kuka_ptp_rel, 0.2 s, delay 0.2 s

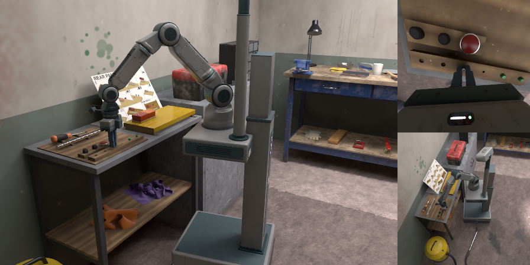R joints -41 37 6 100 -5 44 45, 428 375 888, -1 0 -100, 7 -100 0, 8. Torso joints 504. Base. Camera -361 1606 1433, 29 -90 -33, -95 -31 0

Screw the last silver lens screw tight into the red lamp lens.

PTP_REL {A1 0.18, A2 -1.57, A3 0.21, A4 -0.38, A5 0.17, A6 1.96, A7 -0.39}
GRIP(0.0)
